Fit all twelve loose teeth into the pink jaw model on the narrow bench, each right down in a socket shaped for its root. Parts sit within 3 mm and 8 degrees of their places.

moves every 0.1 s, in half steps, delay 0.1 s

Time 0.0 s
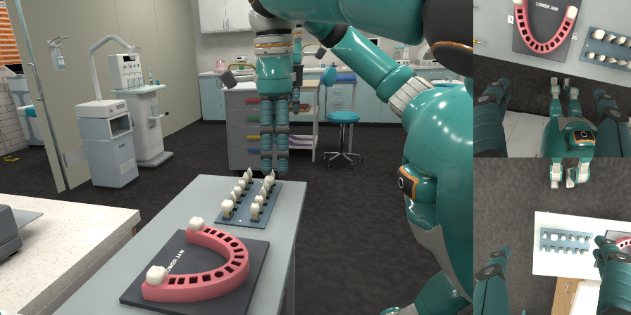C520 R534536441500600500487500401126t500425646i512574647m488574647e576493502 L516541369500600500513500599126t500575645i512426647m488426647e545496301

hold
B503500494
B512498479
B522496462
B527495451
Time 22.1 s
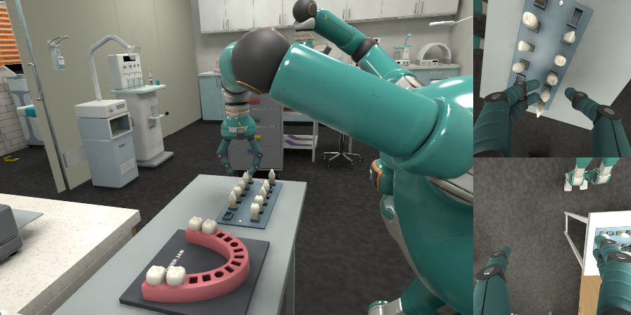C520 R553536500500600500471500404126t500425646i512574647m488574647e613510532 L500577440500600500400500499039t500529645i512473646m488473646e511506367

hold
L500512500t500496500i500505500m500505500
L500534500
L500546500499498502500t500496500
L499542502t500499500i500501500m500501500
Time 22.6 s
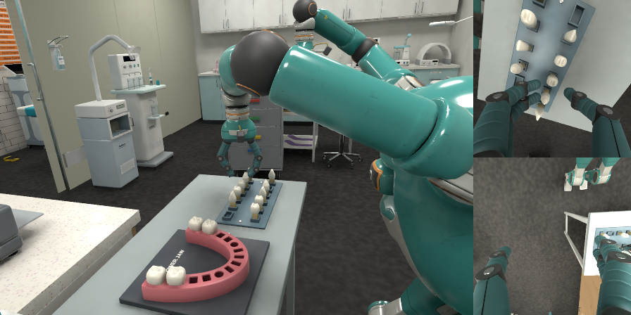C520 R553536500500600500471500404126t500425646i512574647m488574647e614510532 L500581440500600500400500499034t500526645i512476646m488476646e510508367

L500528500t500496499i500503499m500503499
L500514500t500499500i500501500m500501500
Lt500496499i500503499m500503499
Lt500496499i500504499m500504499
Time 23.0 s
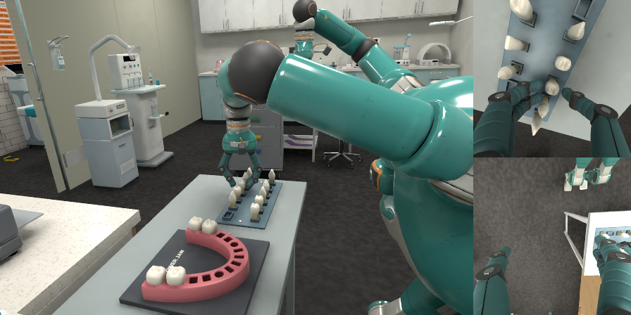C520 R553536500500600500471500404126t500425646i512574647m488574647e614510532 L500587440499600500400499498028t500523645i512478646m488478646e509510368

Lt500500501i500500501m500500501
Lt500498501i500502501m500496501
Lt500498501i500502501
Li500502501
Lt500497500i500502500m500497500
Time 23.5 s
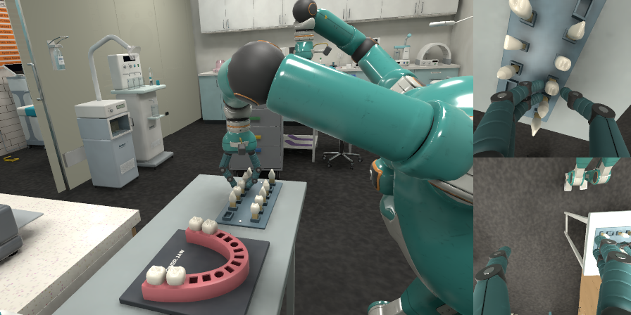C520 R553536500500600500471500404126t500425646i512574647m488574647e614510532 L500587440499600500400499498024t500520645i512481647m488477647e509511368

Li500503500m500497500
Lm500497500
Li500503500m500497500
Li500503499m500497500
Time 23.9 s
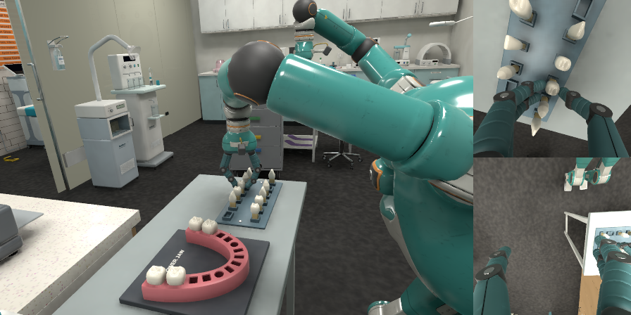C520 R553536500500600500471500404126t500425646i512574647m488574647e613510532 L500587440499600500400499498022t500518645i512483647m488474647e509510368

Lt500499500i500504499m500497500
Lm500497500
Lt500498500
Lt500497500m500498500
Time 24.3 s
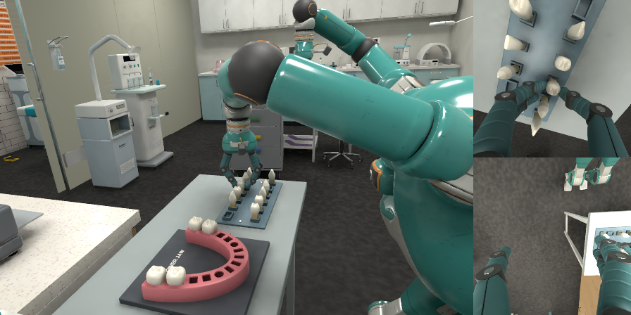C520 R553536500500600500471500404126t500425646i512574647m488574647e613510532 L500587440499600500400499498024t500518646i512485647m488470647e509510368

Lt500496500
L500488500t500496499
L500466500
L501444498500494500500
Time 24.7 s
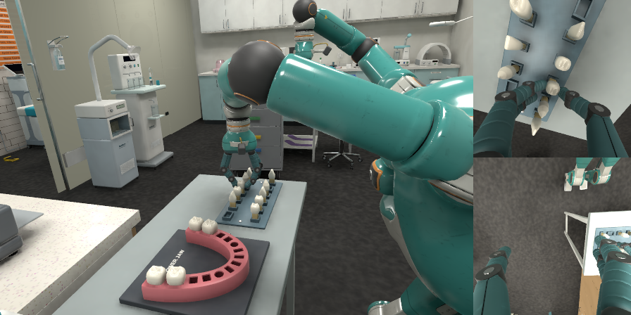C520 R553536500500600500471500404126t500425646i512574647m488574647e613510532 L500586440499600500400499498023t500517646i512484647m488469647e509510368

L501428498500484500500
L495432482500474500500
L489452455500466500500
L485474433501462498500
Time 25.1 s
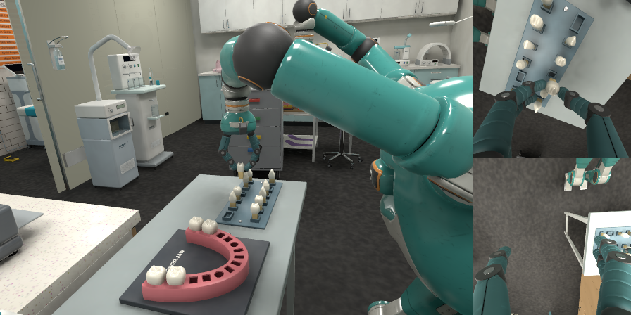C520 R553536500500600500471500404126t500425646i512574647m488574647e614510532 L500573439499600500401499487023t500516646i512484647m488469647e512504365

L484488424501462498500e503476432
L483496421500462500500
L482498423500462500500
L483498421498462499500
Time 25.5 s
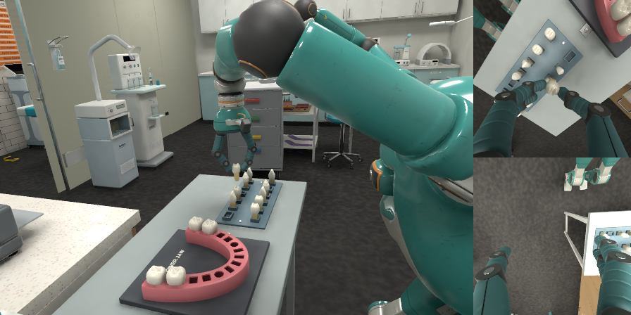C520 R553536500500600500471500404126t500425646i512574647m488574647e613510532 L496569421499600501410499456023t500516646i512484647m488469647e512498346

L483498421498462499500
L483498419500460500500
L483498421500462500500
L483498421499462497500
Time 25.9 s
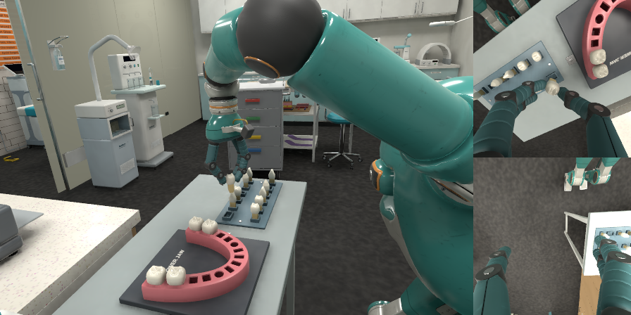C520 R553536500500600500471500404126t500425646i512574647m488574647e613510532 L493569406499600500425500434023t500516646i512484647m488469647e514497335

L481498421499462497500
L483500421500462500500
L484504424500462500500
L487518440500466500500e509522450
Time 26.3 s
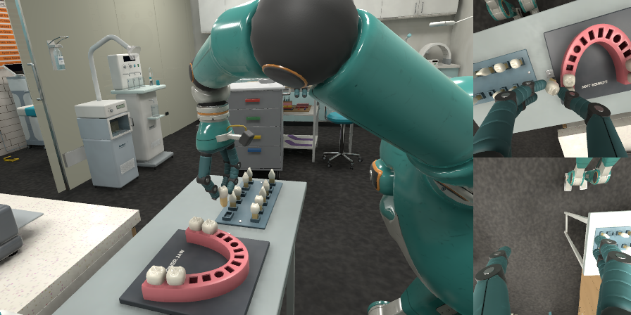C520 R553536500500600500471500404126t500425646i512574647m488574647e613510532 L488568387500600501450500414023t500516646i512484647m488469647e518499316

L490536465498474499500
L496536486498484499500
L499518497
hold
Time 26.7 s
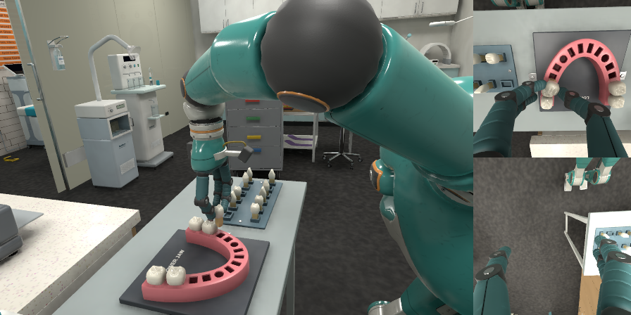C520 R553536500500600500471500404126t500425646i512574647m488574647e613510532 L487574380500600500464500407023t500516646i512484647m488469647e518503313

L502500501500500500500
L500500500
L500506500499500502500
L500516500497500503500
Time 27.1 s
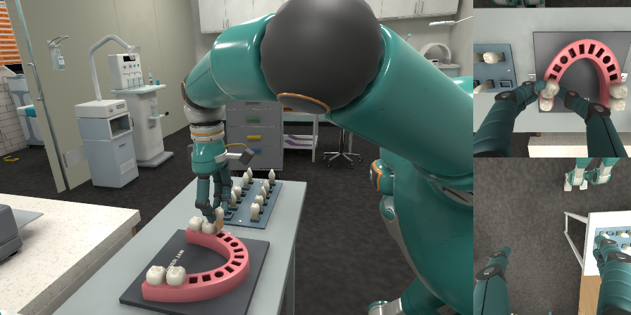C520 R553536500500600500471500404126t500425646i512574647m488574647e613510532 L487575380499600500465500406023t500516646i512484647m488469647e518503313

L502522501497500503500
L502522501
L500522500
L500522500
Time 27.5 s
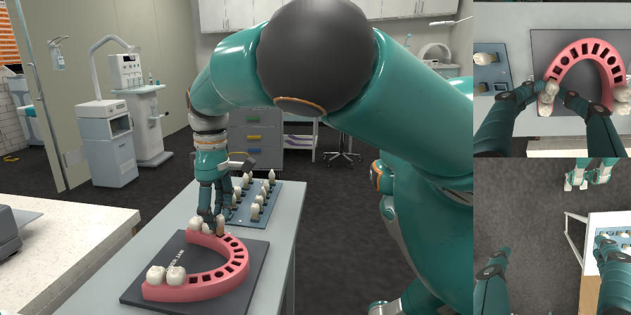C520 R553536500500600500471500404126t500425646i512574647m488574647e613510532 L487580380498600499465498406023t500516646i512484647m488469647e517504314

L500522500
L500522500
L500516500
hold
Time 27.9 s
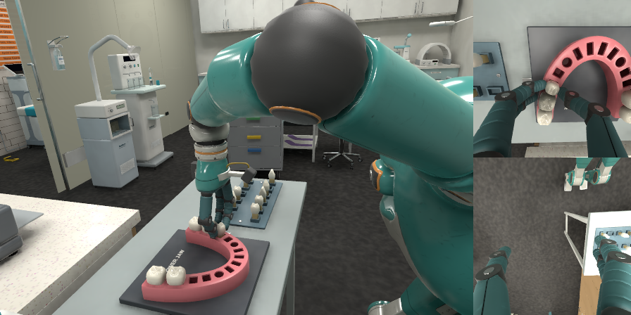C520 R553536500500600500471500404126t500425646i512574647m488574647e613510532 L487584380498600499465498406023t500516646i512484647m488469647e516505314

L500502500
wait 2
L500500500t500501500i500502500
Lt500499500i500500501
Lt500501500i500498500m500498500
Lt500502500i500497500m500497500
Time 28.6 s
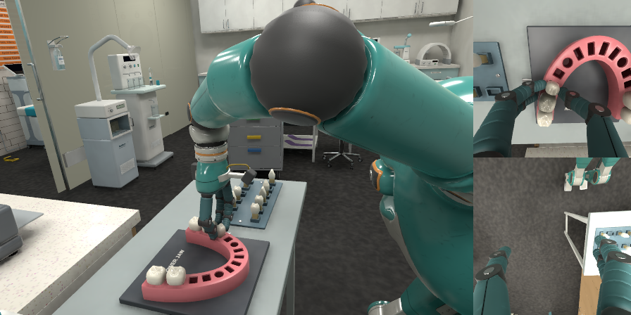C520 R553536500500600500471500404126t500425646i512574647m488574647e613510532 L487584380498600499465498406024t500517646i512483647m488469647e516505314

Lt500504500i500496499m500495500
L500498500t500512500i500489500m500492500
Lt500513500i500488500
L500482500t500507500i500494500m500499500
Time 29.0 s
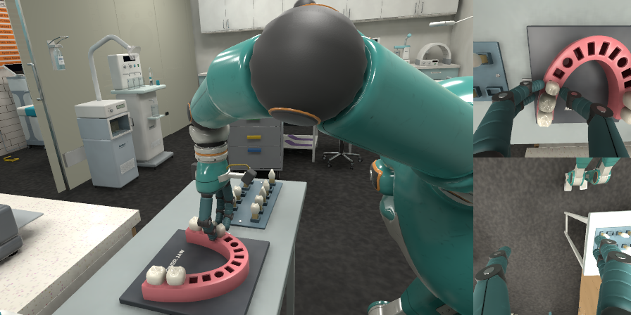C520 R553536500500600500471500404126t500425646i512574647m488574647e613510532 L487584380498600499465498406033t500521646i512479647m488465647e516505314

L499454502m500503500
L502446513500508500500m500506500
L507460531500522500500m500507500
L509478545500532500500m500508500e492484537
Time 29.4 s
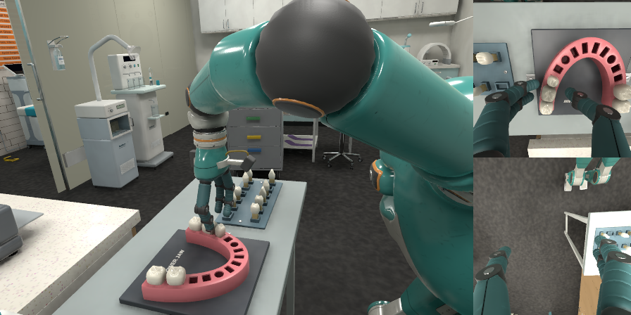C520 R553536500500600500471500404126t500425646i512574647m488574647e613510532 L487576382498600499461498408043t500529646i512472647m488465647e517503315

L509492551500536500500m500507500
L510500554500538500500
L510502554500536500500
L510502554500536500500
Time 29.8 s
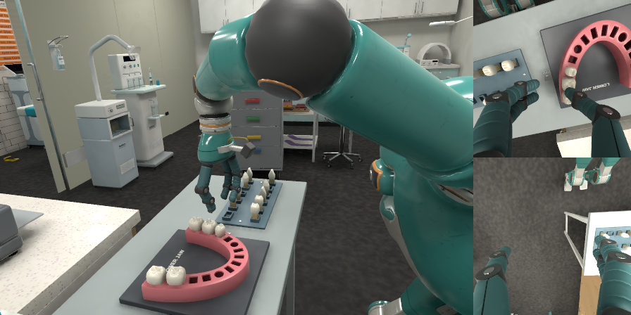C520 R553536500500600500471500404126t500425646i512574647m488574647e613510532 L490574393498600499438498422039t500529646i512473647m488472647e514501325

L510502554501536498500
L510502554501536498500
L510500554500536500500
L510500554502536501500
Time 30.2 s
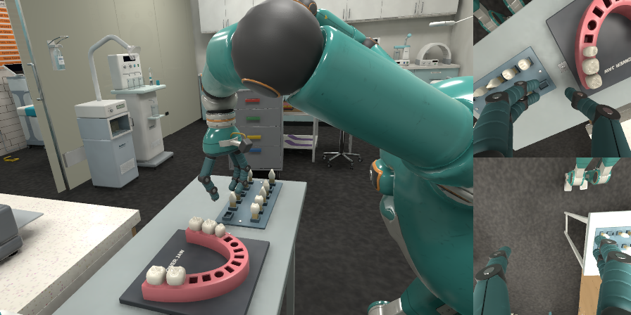C520 R553536500500600500471500404126t500425646i512574647m488574647e613510532 L492574403498600500421499439039t500529646i512473647m488473647e511502332

L510500554502536501500
L510502554500536500500
L510502554500536500500e497502549
L510502554501536498500
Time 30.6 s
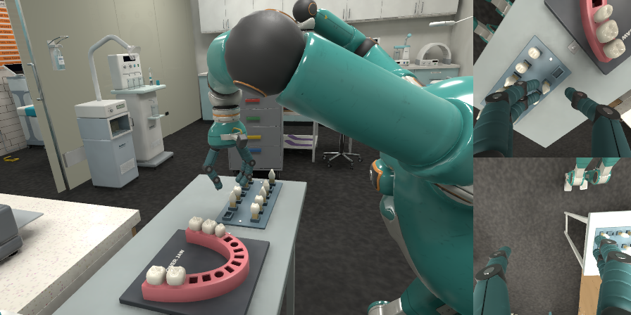C520 R553536500500600500471500404126t500425646i512574647m488574647e613510532 L494574415498600500407498463039t500529646i512473647m488473647e509503342

L510502554501536498500
L510508549500534500500
L507518544500530500500
L506518533500522500500
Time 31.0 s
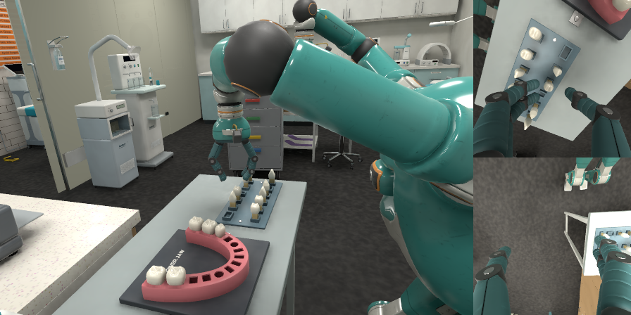C520 R553536500500600500471500404126t500425646i512574647m488574647e613510532 L497576428499600500400499492039t500529646i512473647m488473647e508506355

L503510516
hold
hold
L500522500t500495500i500505500m500505500
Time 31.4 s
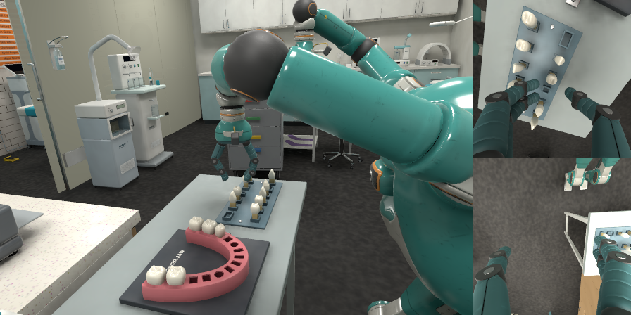C520 R553536500500600500471500404126t500425646i512574647m488574647e613510532 L497578431499600500400499498039t500529646i512473647m488473647e508507357

L500544500t500496499i500503499m500503499
L500548500t500492498i500506499m500505499
L500534500502500501500t500498499i500502499m500501499
L502518501t500496499i500503499m500503499
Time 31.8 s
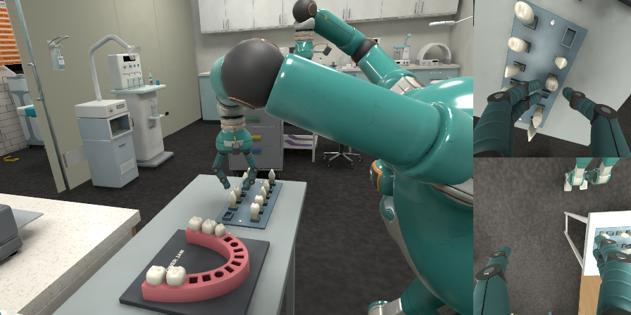C520 R553536500500600500471500404126t500425646i512574647m488574647e613510532 L497585431499600500400499498031t500524645i512476646m488476646e507510358

L500506500t500500501i500501501m500501501
Lt500498500i500501500m500501500
Lt500496499i500504499m500503500
Lt500497500i500502500m500496500
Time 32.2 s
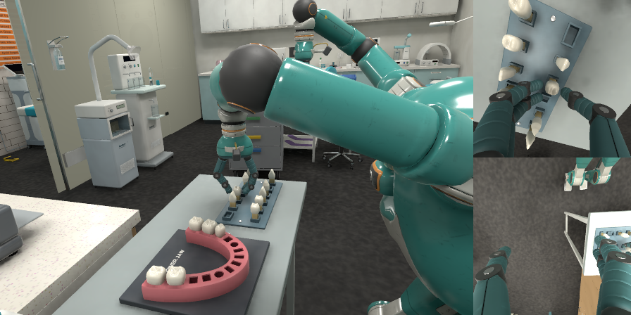C520 R553536500500600500471500404126t500425646i512574647m488574647e613510532 L497587431499600501400499498026t500521645i512478646m488478646e506511358

Lt500498501i500502501
Lt500498501i500502501m500496501
Lm500496501
Li500503500m500496500
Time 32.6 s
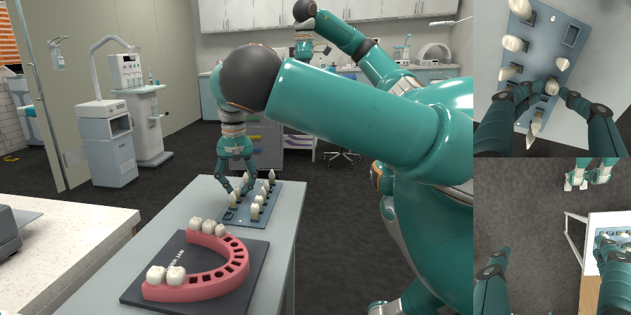C520 R553536500500600500471500404126t500425646i512574647m488574647e613510532 L497587431499600501400499498023t500518645i512481647m488475647e506511358

Li500503500
Li500503500m500497500
Li500504499m500497500
Li500504499
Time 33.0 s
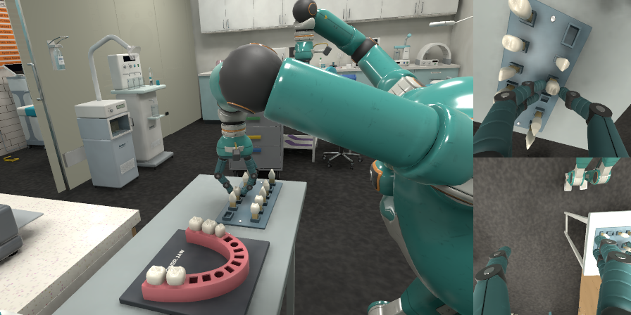C520 R553536500500600500471500404126t500425646i512574647m488574647e613510532 L497587431499600501400499498023t500518645i512484647m488471647e506511358

Li500504499
Lt500499500
Lt500498500
hold
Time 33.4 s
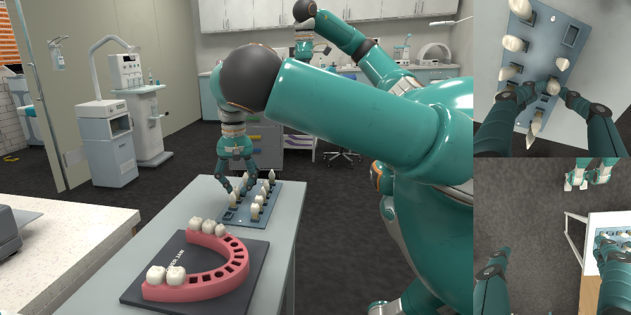C520 R553536500500600500471500404126t500425646i512574647m488574647e613510532 L497587431499600501400499498024t500518646i512485647m488469647e506511358

L500496500t500497499
L500478500
L500456500500498500500
L501434498500488500500
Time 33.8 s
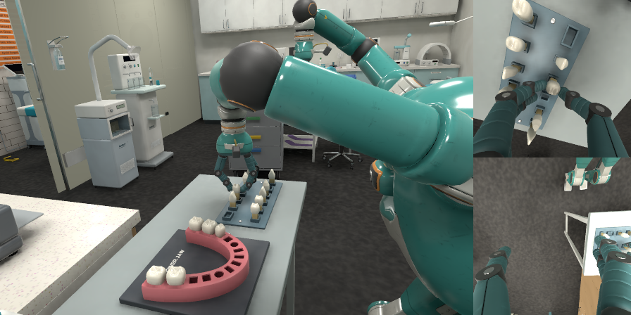C520 R553536500500600500471500404126t500425646i512574647m488574647e613510532 L497582431499600501400499498023t500517646i512484647m488469647e507509357

L500424492500478500500
L496440465500470500500e515462467
L492464439500464500500e512468443
L491484422500462500500
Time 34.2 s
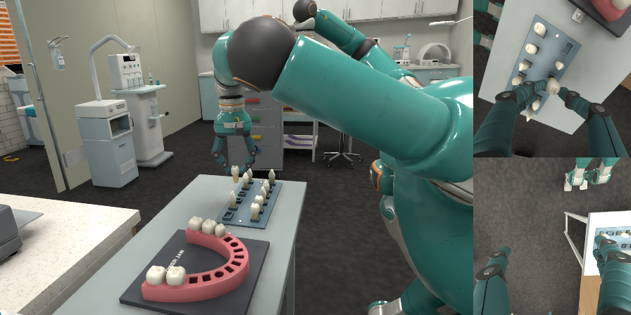C520 R553536500500600500471500404126t500425646i512574647m488574647e613510532 L496570424499600501403499477023t500517646i512484647m488469647e510502350

L492494418499460497500
L490498417499460497500
L490498417500462500500
L490498417500462500500
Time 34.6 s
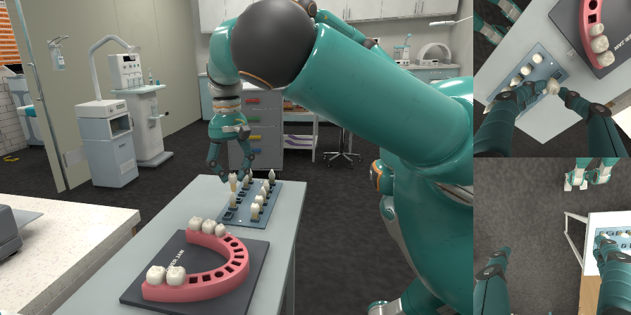C520 R553536500500600500471500404126t500425646i512574647m488574647e613510532 L494569406499600501414500449023t500517646i512484647m488469647e512500333

L492496418498462499500
L490496417498462499500e524498430
L490498417500462500500e526502431
L492504418501462498500e527506433
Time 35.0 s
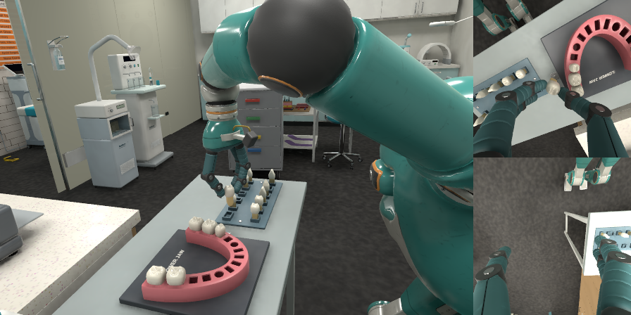C520 R553536500500600500471500404126t500425646i512574647m488574647e613510532 L492568388499600501432500427023t500517646i512484647m488469647e517501317

L492510424499462497500e525510439
L493526450498470499500
L496538478500480500500
L500530494500490500500
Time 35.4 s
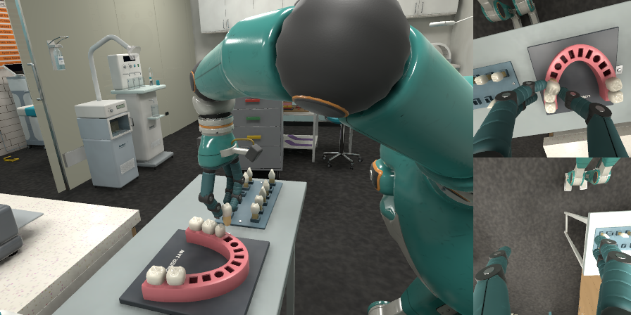C520 R553536500500600500471500404126t500425646i512574647m488574647e614510532 L491573376500600501450501413023t500517646i512484647m488469647e520504308

hold
hold
hold
L499510502497500503500
L497520501496498505500
